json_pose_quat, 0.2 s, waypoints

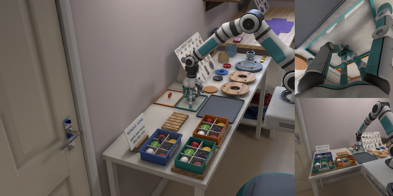R 624 -47 25, 0 0 -100, 100 -2 0, 9, tips 0 -11 146, 104 -34 137, 7 11 146, -7 11 146, -103 -33 138. Base. Camera -2 1631 988, 43 -77 -47, -89 -46 -6
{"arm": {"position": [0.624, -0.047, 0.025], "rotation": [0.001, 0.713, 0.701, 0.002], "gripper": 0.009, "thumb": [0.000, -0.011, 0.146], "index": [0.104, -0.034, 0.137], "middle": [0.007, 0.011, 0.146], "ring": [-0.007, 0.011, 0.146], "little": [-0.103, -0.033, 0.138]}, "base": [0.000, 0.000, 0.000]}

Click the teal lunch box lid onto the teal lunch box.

{"arm": {"position": [0.624, -0.046, 0.026], "gripper": 0.000, "thumb": [0.000, 0.010, 0.131], "index": [0.098, -0.032, 0.141], "middle": [-0.004, -0.006, 0.134], "ring": [0.003, -0.006, 0.133], "little": [-0.101, -0.033, 0.139]}}
